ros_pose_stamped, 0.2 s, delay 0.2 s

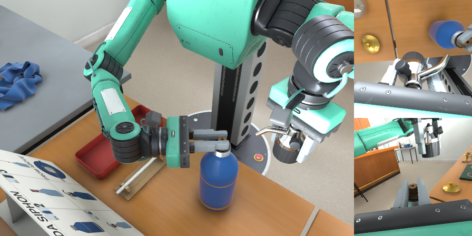R 462 307 245, -67 74 0, 74 67 -1, 17. L 429 433 296, 0 1 -100, -22 -97 -1, 51. Camera 814 512 722, -50 -49 -71, -67 74 -3
right_pose: {position: {x: 0.4625, y: 0.3067, z: 0.2446}, orientation: {x: -0.288, y: -0.646, z: -0.284, w: 0.647}}
right_gripper: {position: 0.0174}
left_pose: {position: {x: 0.4289, y: 0.4326, z: 0.2963}, orientation: {x: -0.994, y: 0.113, z: 0.002, w: 0.003}}
left_gripper: {position: 0.0515}

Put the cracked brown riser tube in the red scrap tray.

right_pose: {position: {x: 0.4624, y: 0.3067, z: 0.2489}, orientation: {x: -0.289, y: -0.646, z: -0.284, w: 0.647}}
right_gripper: {position: 0.0137}
left_pose: {position: {x: 0.4290, y: 0.4324, z: 0.2968}, orientation: {x: -0.994, y: 0.113, z: 0.002, w: 0.003}}
left_gripper: {position: 0.0415}
